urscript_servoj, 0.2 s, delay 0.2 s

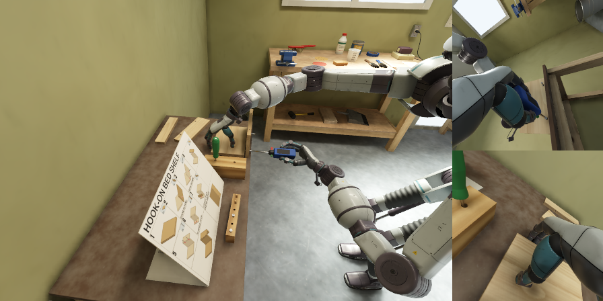R joints 112 29 -87 71 61 -64 47, 951 -124 28, -13 0 -99, 99 0 -13, 91, tips 21 3 153, 30 115 154, 6 115 154. L joints 61 29 -77 115 -70 -45 26, 632 -125 7, 100 1 -1, -2 93 -35, 35, tips 22 -29 153, 29 -85 154, 5 -84 154. Torso joints 372. Base. Camera 812 788 727, 10 -78 -62, -99 -13 1
servoj([1.9501, 0.5047, -1.5114, 1.2312, 1.0678, -1.1233, 0.8203]) # right
rq_move(60) # right
set_thumb([0.021, 0.003, 0.153]) # right
set_index([0.030, 0.115, 0.154]) # right
set_middle([0.006, 0.115, 0.154]) # right
servoj([1.0601, 0.5141, -1.3520, 2.0144, -1.2209, -0.7812, 0.4509]) # left
rq_move(180) # left
set_thumb([0.022, -0.029, 0.153]) # left
set_index([0.029, -0.085, 0.154]) # left
set_middle([0.005, -0.084, 0.154]) # left
set_torso([0.372])
set_base([0.000, 0.000, 0.0000])

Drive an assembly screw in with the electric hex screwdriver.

servoj([1.9428, 0.5073, -1.5163, 1.2399, 1.0544, -1.1135, 0.8302]) # right
rq_move(66) # right
set_thumb([0.022, 0.003, 0.153]) # right
set_index([0.030, 0.111, 0.154]) # right
set_middle([0.006, 0.112, 0.154]) # right
servoj([1.0734, 0.5146, -1.3491, 2.0050, -1.2025, -0.7689, 0.4392]) # left
rq_move(212) # left
set_thumb([0.018, -0.074, 0.135]) # left
set_index([0.029, -0.054, 0.142]) # left
set_middle([0.006, -0.071, 0.149]) # left
set_base([0.000, 0.000, 0.0002])
